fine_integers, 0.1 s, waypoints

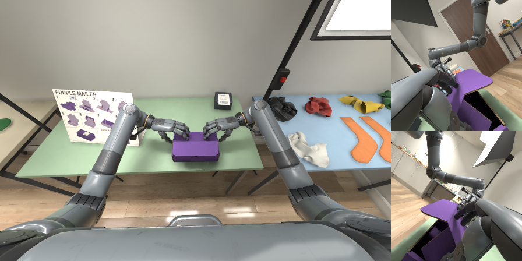R 483 -99 140, -13 48 -87, -8 87 49, 74, tips 17 3 123, 28 95 124, 6 91 125, -17 91 121. L 480 77 141, -12 -48 -87, 6 87 -49, 78, tips 17 -3 124, 28 -98 124, 6 -96 124, -17 -101 121. Base. Head -1 52. Camera 125 -2 661, 62 -1 -79, -2 -100 0
48332,-9910,14030,1614,-29334,-7661,7354,1669,285,12346,2801,9511,12424,560,9066,12478,-1652,9070,12063,48038,7650,14078,-1385,-29413,7676,7773,1690,-278,12365,2825,-9772,12438,560,-9630,12438,-1743,-10084,12121,0,0,0,-244,9081

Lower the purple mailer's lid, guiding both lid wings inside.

48407,-9903,14105,1543,-29315,-7754,7097,1658,270,12371,2750,9002,12472,560,9055,12485,-1660,9072,12056,48043,7674,14016,-1210,-29420,7822,7237,1680,-288,12338,2824,-9366,12538,560,-9078,12437,-1731,-9451,12120,5,-1,3,-272,9078
